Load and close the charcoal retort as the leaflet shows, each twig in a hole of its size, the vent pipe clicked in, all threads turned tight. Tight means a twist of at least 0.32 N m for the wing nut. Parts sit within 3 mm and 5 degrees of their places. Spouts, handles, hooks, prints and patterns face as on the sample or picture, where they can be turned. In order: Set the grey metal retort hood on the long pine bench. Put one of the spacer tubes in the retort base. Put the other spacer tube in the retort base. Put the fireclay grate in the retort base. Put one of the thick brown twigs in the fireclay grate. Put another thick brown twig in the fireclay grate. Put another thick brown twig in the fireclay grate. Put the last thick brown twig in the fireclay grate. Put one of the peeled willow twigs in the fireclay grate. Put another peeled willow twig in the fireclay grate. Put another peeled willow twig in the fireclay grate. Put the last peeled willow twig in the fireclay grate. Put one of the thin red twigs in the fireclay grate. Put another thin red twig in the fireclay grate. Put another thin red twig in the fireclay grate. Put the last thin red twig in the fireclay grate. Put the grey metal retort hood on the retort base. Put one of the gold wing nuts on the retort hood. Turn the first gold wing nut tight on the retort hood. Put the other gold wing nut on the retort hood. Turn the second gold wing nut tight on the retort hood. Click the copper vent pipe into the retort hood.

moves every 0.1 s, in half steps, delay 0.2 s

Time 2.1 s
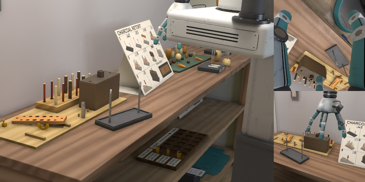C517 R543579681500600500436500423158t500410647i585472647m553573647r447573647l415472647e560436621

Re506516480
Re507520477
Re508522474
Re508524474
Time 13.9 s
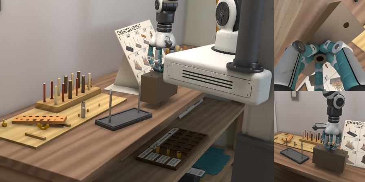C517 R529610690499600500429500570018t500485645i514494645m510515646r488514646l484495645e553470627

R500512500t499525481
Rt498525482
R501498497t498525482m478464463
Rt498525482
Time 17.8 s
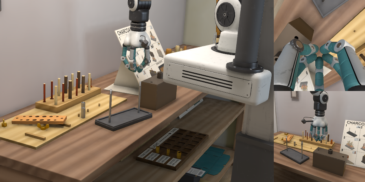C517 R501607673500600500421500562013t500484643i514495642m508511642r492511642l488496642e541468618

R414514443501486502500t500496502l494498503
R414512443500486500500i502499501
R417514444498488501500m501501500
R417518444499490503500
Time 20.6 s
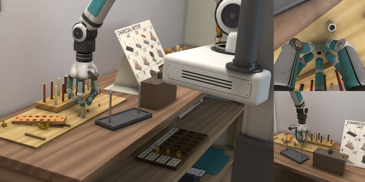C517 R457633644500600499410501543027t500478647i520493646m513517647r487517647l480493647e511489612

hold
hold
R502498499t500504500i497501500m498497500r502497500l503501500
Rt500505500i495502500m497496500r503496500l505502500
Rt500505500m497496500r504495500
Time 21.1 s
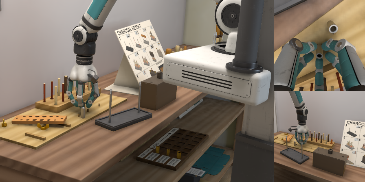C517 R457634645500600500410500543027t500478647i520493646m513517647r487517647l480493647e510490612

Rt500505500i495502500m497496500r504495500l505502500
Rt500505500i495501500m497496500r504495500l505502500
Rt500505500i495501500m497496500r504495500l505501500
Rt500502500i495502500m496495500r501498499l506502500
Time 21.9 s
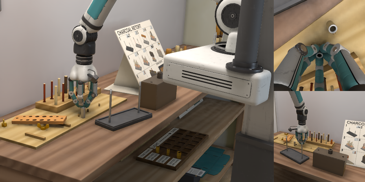C517 R457634645500600500410500543011t500486647i513496647m508511648r492510647l487496648e510490612

Rm491488491
hold
hold
R503486501
R504472500
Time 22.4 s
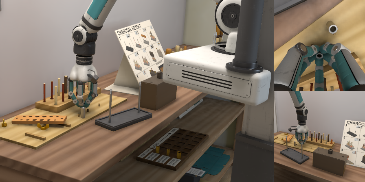C517 R457634645500600500410500543009t500487647i513496646m508510646r493509647l488496646e510491612

R512452501500502500500
R525436502
R550426503500504500500
R575428505500508500500
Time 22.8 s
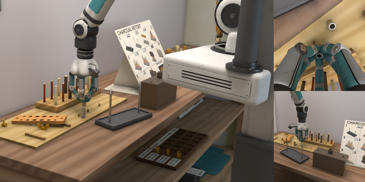C517 R458627645500600500410500544009t500487647i513496646m508510646r493509647l488496646e512486611

R588432505500508500500
R594438507499508498500
R594440507499510498500
R596442506500510500500
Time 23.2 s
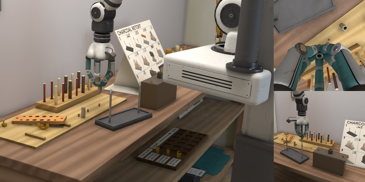C517 R474612646500600500412500548009t500487647i513496646m508510646r493509647l488496646e525472608

R596442506500510500500
R594444507499510498500
R587458506499506498500
R573476506499504498500
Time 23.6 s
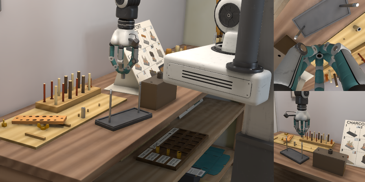C517 R494600647499600500416499555009t500487647i513496646m508510646r493509647l488496646e541460603

R548498504499504498500
R523512502
hold
R502502499
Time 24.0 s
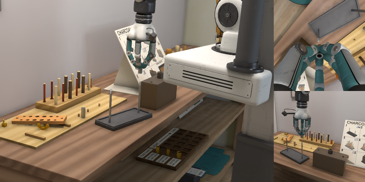C517 R508596648500600499418500558009t500487647i513496646m508510646r493509647l488496646e551456599

hold
Rt500511493i485503491r509488491l514506491
hold
hold
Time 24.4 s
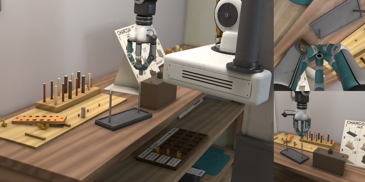C517 R508597648500600499418501557009t500487647i513496646m508510646r493509647l488496646e551456600

R501510502
R501520502499500498500
R501526502
R503530501
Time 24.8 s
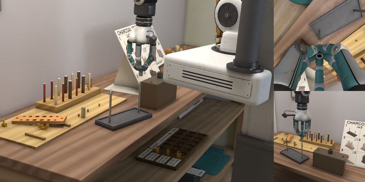C517 R508599648500600499418501557009t500487646i512496646m508510646r493510647l488497646e550456600

R503536501
R504540498
R502554499
R502570499
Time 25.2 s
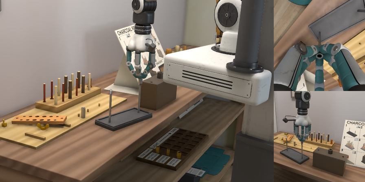C517 R508606649501600499418502557009t500487646i512496646m508510646r493510647l488497646e546459605

R503580501m490489492r509488492l515504491
R503580501
R502568499
R502554499
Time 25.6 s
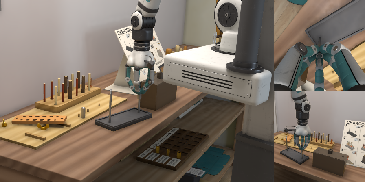C517 R508622649501600499418502557009t500487646i512496646m508510646r493510647l488496646e538467614

R502536499
R502522499
hold
hold
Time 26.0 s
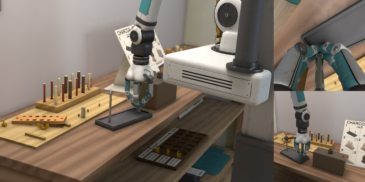C517 R508633648501600499418502557009t500487646i512496646m508510646r493510647l488496646e532475621

hold
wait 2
Rt500506497i492502496m495494496r505494496l507503496
Rt500499500i499500500m500499500r500499500l501500500
Ri501500500m500501500r500501500l499500500
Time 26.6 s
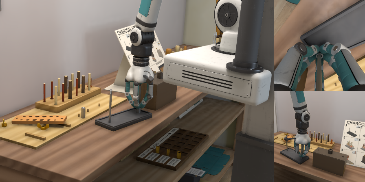C517 R508634648501600499418502557009t500487646i512496646m508510646r493510647l488496646e532476621

Rm500501500r500501500
Rt500500499i501500499m500501499r500501499l499500499
Rt500499499m501501499r499501499
R503500501t500495500i505498500m503504500r497504500l495498500
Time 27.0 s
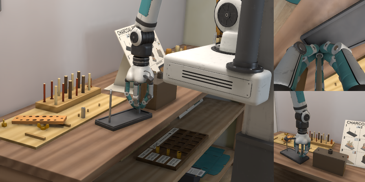C517 R508634648501600499418502557013t500486647i514496647m509512647r492511647l486496647e532476621

Rt500493500i506498500m504506500r495507500l494498500
Rm503504500r496505500
Rt500498500i502499500
R502492499
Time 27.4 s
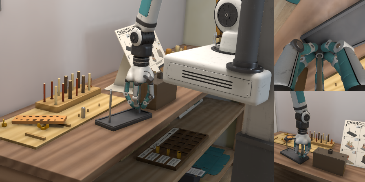C517 R508634649501600499418502557023t500480646i518494646m512516646r489515647l482494646e532476621

R502484499
R502468499
R502452499
R502440499
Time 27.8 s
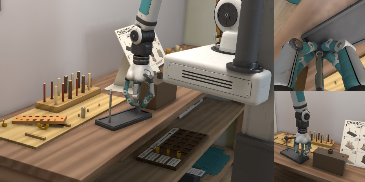C517 R508632649501600499418501557026t500479646i520494646m512517646r488517647l480493646e532475620

R502436499
R502436499
R502436499
R495440498t500499500i501500500m500501500l499500500
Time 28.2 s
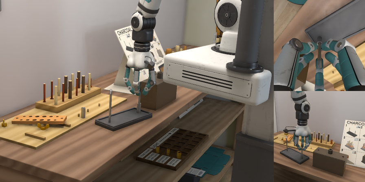C517 R508619648501600499418501557026t500479646i520494646m512517646r488517647l480493646e538467614

R484446494500498500500
R463464486500496500500
R438486476500494500500
R419504467500490500500
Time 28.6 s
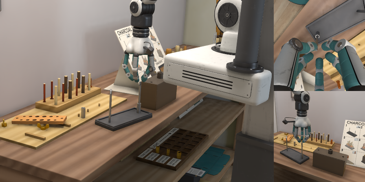C517 R505607647501600499418501557027t500479646i520493646m512517646r488517647l480493646e544461606

R411514464501488502500
R408518463501488502500
R408520463501488502500
R411522464499488503500
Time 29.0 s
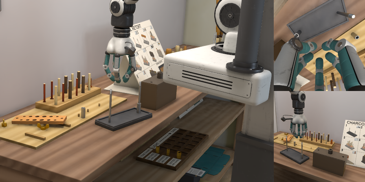C517 R487608641501600500414501550027t500478646i521493646m513518646r488517647l479493646e536463603

R411522464499488503500
R419526469499490503500
R437534474501494502500
R461536483501496502500
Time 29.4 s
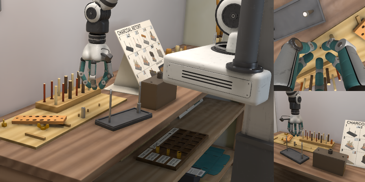C517 R466613633501600500410501543027t500478646i521493646m513518646r488517647l479493646e524470602

R483528492
R496516500499498503500
hold
hold
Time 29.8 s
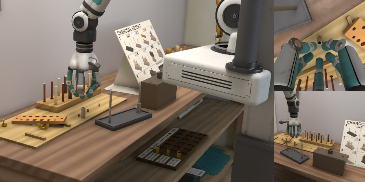C517 R459620630500600500408500540027t500478646i521493646m513518646r488517647l479493646e516477602

hold
R503506501
R503514501
R504528500
R504540500
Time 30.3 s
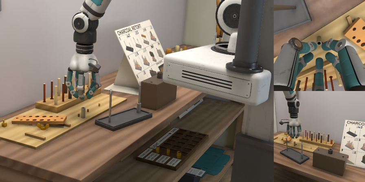C517 R458622630500600500408500540027t500478646i521493646m513518646r488517647l479493646e514479602

R502544499
R502540499
R503530501
R504518500
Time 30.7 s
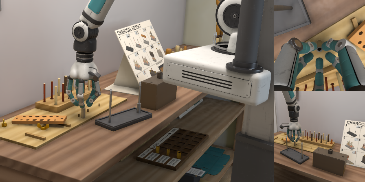C517 R459629630500600500408500540027t500478646i521493646m513518646r488517647l479493646e511483604

hold
R502500499
hold
Rt500502500i497501500m499498500r502497500l503501500
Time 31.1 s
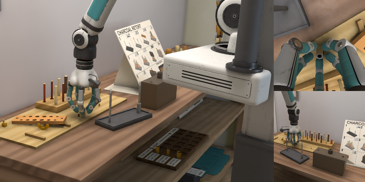C517 R459634630500600500408500540027t500478646i521493646m513518646r488517647l479493646e509486605

Rt500504500i496501500m498496500r503496500l504501500
Rr503496500l505501500
Rt500504500i496501500m497496500r503495500l505501500
Rt500504500i496501500m497496500r503495500l505502500
Rt500504501i496501500m497496500r503495500l505502500
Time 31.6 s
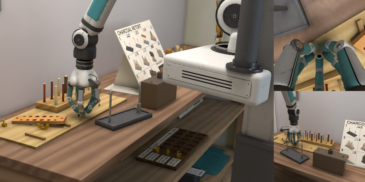C517 R459634630500600500408500540020t500482646i518494646m511515646r490514647l482494647e509486605

Rt500504500i496502500m497496500r504495499l505502500
Ri499500500m497496500r501499499l505502500
Rt500503498i496501498m498497498r503496497l504501497
Rt500506496i490503494m494492494r507491494l509503494
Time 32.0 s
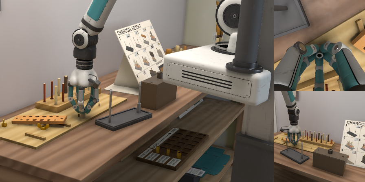C517 R459634630500600500408500540012t500485647i515495647m508511647r492510648l487496647e509486605

Rt500510494i485505491m491488490r510486490l515505490
Rt500511494i485505491m490488490r510486490l515505490
Rm491489491
Rl515504491
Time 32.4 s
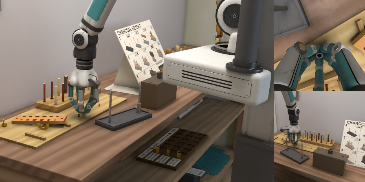C517 R459634630500600500408500540009t500486646i513496646m508509646r493509647l488497646e509486605

hold
Rl514503491
hold
R503492501
R503482501
R504466500
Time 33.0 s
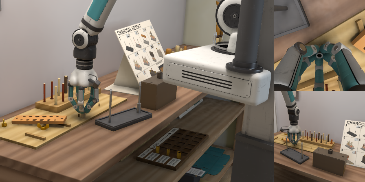C517 R459634630500600500408500540009t500487646i513496646m508510646r493509647l489497646e509486605

R508448498
R519430493
R535418486
R552414478i485503491r510488491l515502491
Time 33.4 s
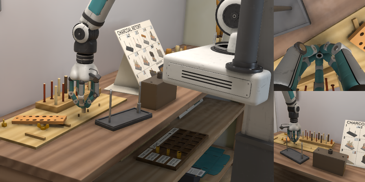C517 R459626629500600500408500540009t500487646i513496646m508509646r493509647l489497646e515478602

R559416475
R561418474
R561422474
R555434476
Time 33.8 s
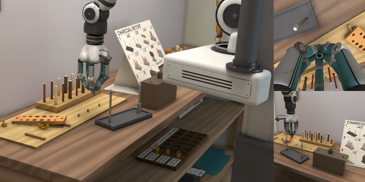C517 R470608625499600500408499540009t500486646i513496646m508509646r493509647l489496646e530464595

R550454479
R537480485
R521504493
R508512498
